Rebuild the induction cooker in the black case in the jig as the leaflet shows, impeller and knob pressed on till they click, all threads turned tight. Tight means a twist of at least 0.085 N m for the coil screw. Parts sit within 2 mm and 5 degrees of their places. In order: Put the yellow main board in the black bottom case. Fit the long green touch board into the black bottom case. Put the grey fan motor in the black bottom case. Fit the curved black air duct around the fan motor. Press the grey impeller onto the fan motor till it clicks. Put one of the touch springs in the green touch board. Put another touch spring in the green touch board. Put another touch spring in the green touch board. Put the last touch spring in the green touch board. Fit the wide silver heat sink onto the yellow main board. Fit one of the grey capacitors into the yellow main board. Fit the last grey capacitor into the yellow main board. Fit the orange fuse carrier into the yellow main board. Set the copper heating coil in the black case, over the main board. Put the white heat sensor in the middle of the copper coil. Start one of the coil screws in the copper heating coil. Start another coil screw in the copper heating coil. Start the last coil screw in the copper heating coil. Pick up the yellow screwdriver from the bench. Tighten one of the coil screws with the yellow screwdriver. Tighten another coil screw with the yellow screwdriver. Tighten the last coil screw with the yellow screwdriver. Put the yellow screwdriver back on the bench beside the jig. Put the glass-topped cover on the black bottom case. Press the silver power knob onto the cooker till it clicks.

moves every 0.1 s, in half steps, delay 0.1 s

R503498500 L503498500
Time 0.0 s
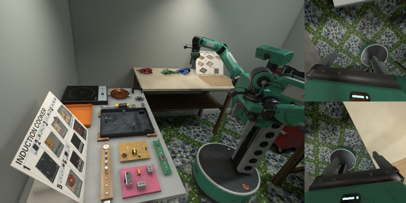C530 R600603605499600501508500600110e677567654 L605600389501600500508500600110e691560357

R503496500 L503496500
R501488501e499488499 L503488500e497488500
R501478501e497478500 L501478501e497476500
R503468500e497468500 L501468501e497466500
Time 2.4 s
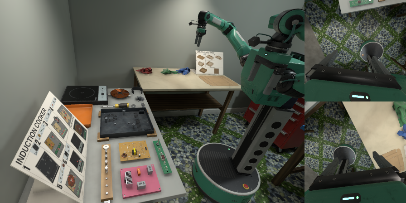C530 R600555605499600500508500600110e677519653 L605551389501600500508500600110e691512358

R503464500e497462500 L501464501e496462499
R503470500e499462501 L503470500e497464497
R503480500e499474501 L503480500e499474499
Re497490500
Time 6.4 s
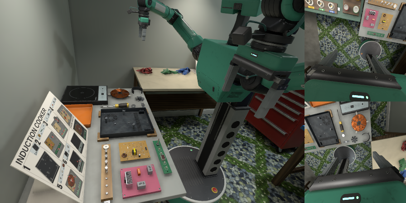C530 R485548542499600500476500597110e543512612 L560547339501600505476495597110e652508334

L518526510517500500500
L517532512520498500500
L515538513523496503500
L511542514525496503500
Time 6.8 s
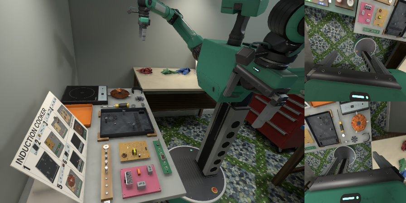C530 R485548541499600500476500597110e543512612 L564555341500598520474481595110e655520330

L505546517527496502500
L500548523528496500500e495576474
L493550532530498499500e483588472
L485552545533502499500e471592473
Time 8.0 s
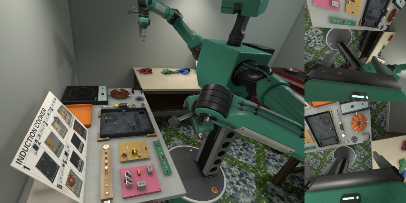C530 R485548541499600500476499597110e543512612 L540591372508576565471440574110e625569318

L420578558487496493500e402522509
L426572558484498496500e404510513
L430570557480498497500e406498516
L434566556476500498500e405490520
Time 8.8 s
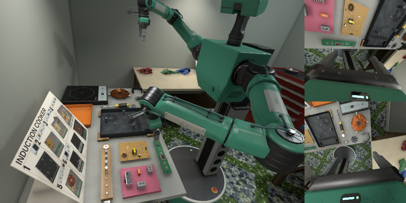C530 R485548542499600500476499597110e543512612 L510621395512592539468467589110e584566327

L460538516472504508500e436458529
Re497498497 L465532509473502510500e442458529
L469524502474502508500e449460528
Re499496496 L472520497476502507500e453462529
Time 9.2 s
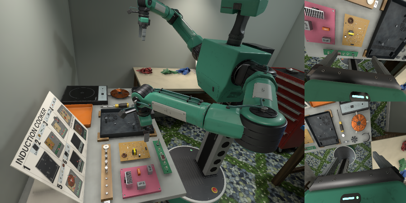C530 R485548542499600500476500597110e543512612 L502629398507598519472484595110e571557333

L473514493479502507500e460466528
L477510491482504507500e470468524
L482506490484502507500e474472519
Re493498498 L487504490489502506500e481480515
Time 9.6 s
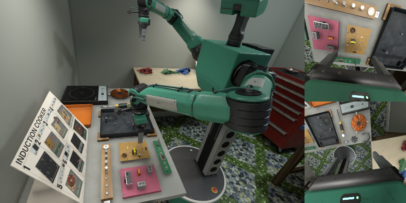C530 R485548542499600500476500597110e543512612 L497632396503600504474497597110e565549338

L492502494491502506500e483486514
L496502496494500503500e491494508
hold
hold
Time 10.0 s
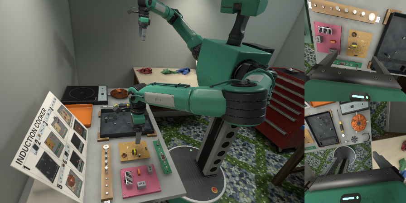C530 R485549542499600500476500597110e543513612 L495633395501600500475500597110e563547340

hold
hold
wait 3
L504498499
hold
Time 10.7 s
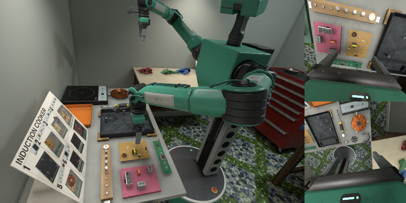C530 R485548542499600500476500597110e543512612 L495632395501600500475500597110e563547339

hold
hold
L501518499500500500460
L501540499500500500460
L503558500500500500460
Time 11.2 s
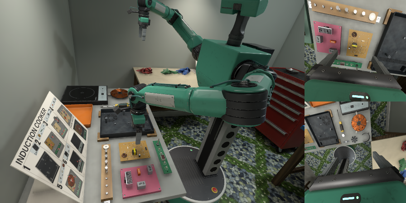C530 R485548542499600500476500597110e543512612 L495635395501600500475500597091e562549340

L503566500499500501464
L504558499
L501538499e489518508
L501518499
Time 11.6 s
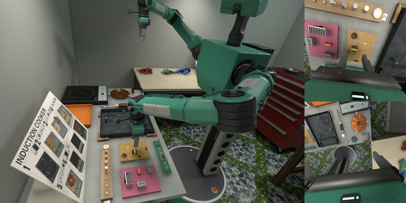C530 R485548542499600500476500597110e543512613 L495648395501600500475501597045e560555341

hold
hold
hold
hold
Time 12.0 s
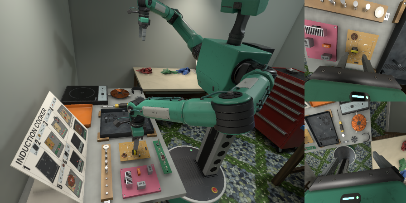C530 R485548542499600500476500597110e543512613 L495650395501600500475501597045e560555341

hold
L506520497501502499500
L507538496
L506542497
L503536497
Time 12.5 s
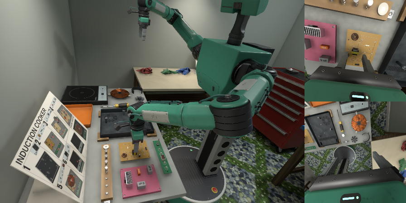C530 R485548542499600500476500597110e543512613 L496656395501600500476500597045e560559342

L503530497
L504526499e494514506
L503514500e494508506
Le497504503
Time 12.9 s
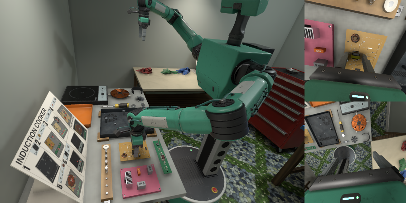C530 R485549542499600500476500597110e543512613 L496662394501600500476500597045e559562342

hold
L503500500501500499460
L503500500501500499460
L501498499501500501460
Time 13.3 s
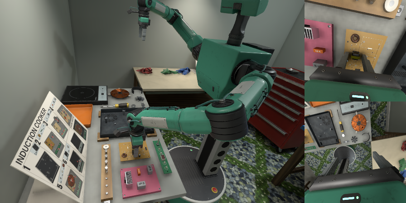C530 R485548542499600500476500597110e543512613 L496662394502600501475500597026e559562342

L501498499500500503475
L501494501
L500470503500500500500
Re496500496 L496444507e497470500
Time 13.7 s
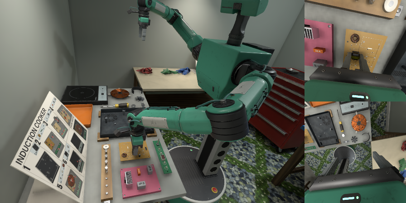C530 R485548542499600500476500597110e543512613 L496660395501600501476500597025e559561342

L483434528
L467444555
L452466572
L445488579e437504567
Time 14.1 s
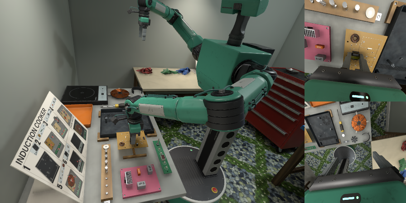C530 R485548542499600500476500597110e543512612 L489648405501600501475500597025e553557348

L442498584e434506576
L447498583
L447498583
L450500577
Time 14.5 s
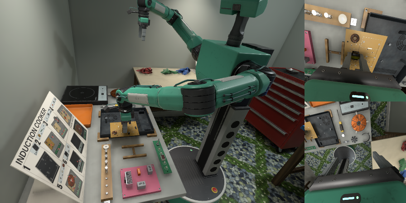C530 R485548542499600500476500597110e543513612 L476649423502600501475500597025e540559365

L461510563
L473518541e474516553
L487514518e487510530
L500502503
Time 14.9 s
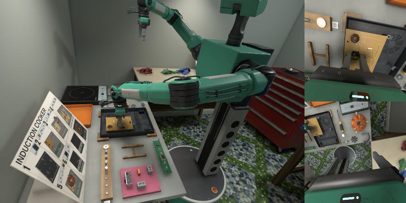C530 R485548542499600500475500597110e543512612 L469652433502600500475500597025e534562376

hold
hold
hold
hold
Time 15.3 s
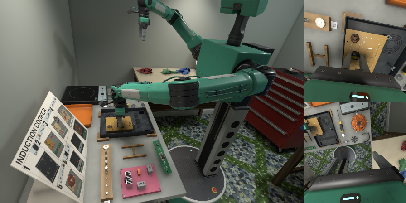C530 R485548542499600500476500597110e543512612 L469652433501600501475500597025e534562376

L501504499
L500512497501500499500
L500520497
L501524499
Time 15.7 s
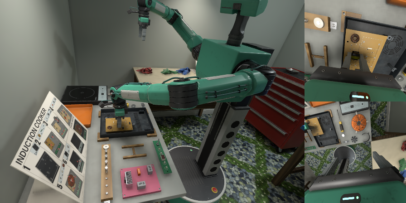C530 R485548542499600500476500597110e543512613 L469655433502600501475499597025e534564376

L504526499
L504522499
L503514497
L501508499
